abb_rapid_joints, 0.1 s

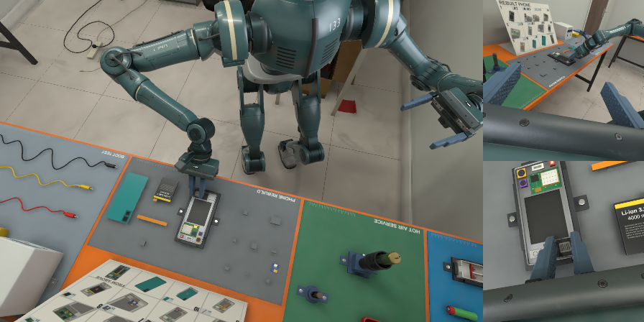R joints 52 86 -69 131 -141 70 82, 416 -393 37, 54 -26 -80, -43 -90 0, 20. L joints 26 47 1 108 -55 76 -49, 424 201 260, 13 -98 -12, -99 -13 -3, 110. Torso joints 293. Base. Camera 701 -282 797, -44 5 -90, 17 98 -2
T_ROB_R: MoveAbsJ [52.0,86.2,-69.3,131.4,-140.7,69.9,82.2], vmax, fine, tool0;
T_ROB_R: g_MoveTo 20.3;
T_ROB_L: MoveAbsJ [26.4,47.2,1.3,108.4,-54.6,76.3,-49.1], vmax, fine, tool0;
T_ROB_L: g_MoveTo 110.0;
Set_torso [292.8];
Set_base [0.0,0.0,0.0];

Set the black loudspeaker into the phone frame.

T_ROB_R: MoveAbsJ [51.8,86.5,-69.4,131.3,-140.8,69.4,82.0], vmax, fine, tool0;
T_ROB_R: g_MoveTo 17.4;
Set_base [-0.2,-0.2,0.0];
